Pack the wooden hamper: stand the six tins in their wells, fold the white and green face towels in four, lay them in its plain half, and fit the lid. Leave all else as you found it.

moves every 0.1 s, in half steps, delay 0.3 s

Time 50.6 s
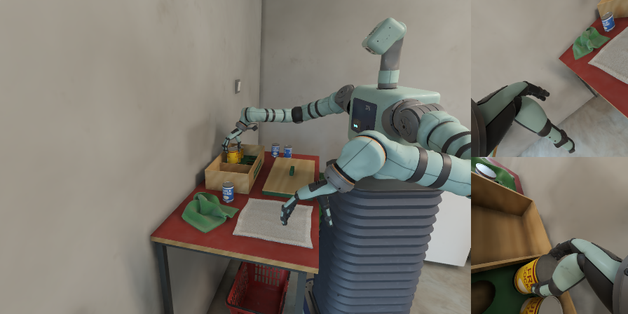C520 R496612583500600500406501466050t513508605i519570605m503571605e585572617 L540588384500600500598500481081t513510603i518411604m503410605e634557368

R500506500
R500506500t503528495i498481497m501488498
R503506501
R503506501
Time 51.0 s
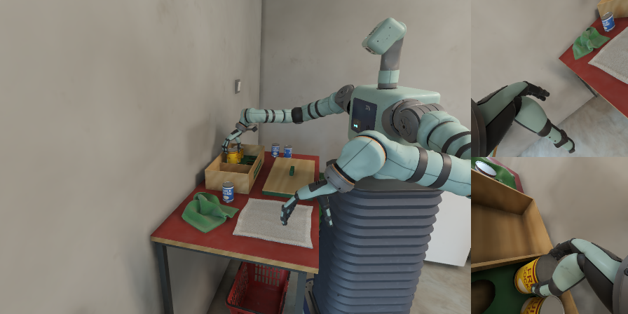C520 R495614583500600500406501466050t513508605i518570605m503571605e585573616 L540588384500600500598500481081t513510603i518411604m503410605e634557368

R503506501
R503506501
R502506499
R502506499
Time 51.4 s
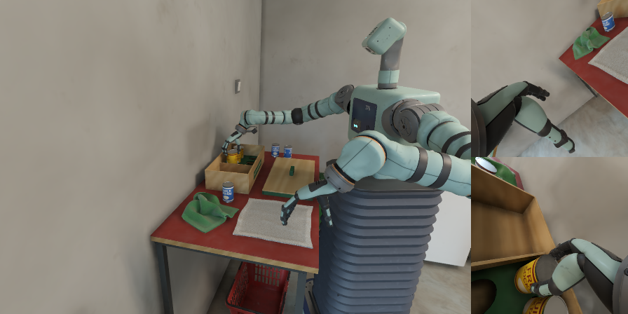C520 R495616583500600500406501466050t514507605i517570605m504571605e586574616 L540588384500600500598500481081t513510603i518411604m503410605e634557368

R503506501t500528494m501489498
R503506501
R504506499
R504506499
